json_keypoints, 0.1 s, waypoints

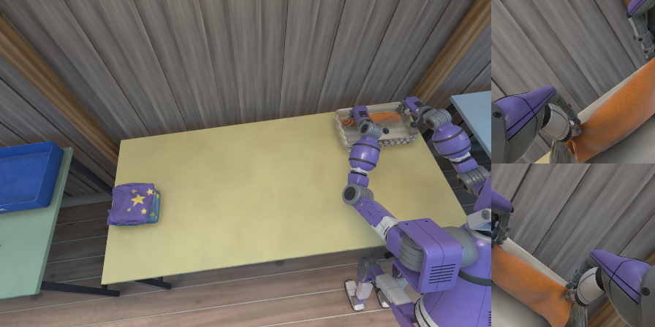R 762 -107 900, 41 4 -91, 91 8 41, 1, tips 15 37 125, 22 52 126, 5 53 126, -13 47 122. L 776 98 873, 46 -4 -89, -88 8 -46, 0, tips 17 -39 125, 23 -54 126, 3 -52 125, -13 -47 122. Base. Camera -15 692 1943, 49 -1 -87, -12 -99 -6
{"right": {"points": [712.2, -111.1, 1009.7, 752.1, -107.6, 896.1, 770.9, -106.0, 904.6], "thumb": [15.2, 36.7, 124.8], "index": [22.0, 51.9, 126.2], "middle": [4.6, 52.9, 126.3], "ring": [-12.7, 47.4, 121.9]}, "left": {"points": [721.4, 102.8, 979.6, 767.5, 98.4, 868.4, 785.2, 96.8, 877.6], "thumb": [16.9, -38.5, 124.5], "index": [22.5, -54.4, 126.5], "middle": [2.7, -51.5, 125.4], "ring": [-12.7, -46.8, 122.0]}, "base": [0.0, 0.0, 0.000]}

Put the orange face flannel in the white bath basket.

{"right": {"points": [701.1, -111.2, 997.6, 737.6, -107.6, 882.8, 756.0, -106.1, 890.5], "thumb": [19.8, 72.8, 106.5], "index": [18.3, 28.8, 115.1], "middle": [4.9, 40.9, 119.2], "ring": [-12.6, 47.8, 121.9]}, "left": {"points": [713.3, 103.1, 972.3, 756.2, 99.0, 859.9, 774.1, 97.3, 868.5], "thumb": [19.2, -71.5, 107.9], "index": [19.3, -32.3, 116.2], "middle": [4.6, -41.6, 120.2], "ring": [-12.7, -47.4, 121.8]}, "base": [-0.9, 0.6, 0.000]}
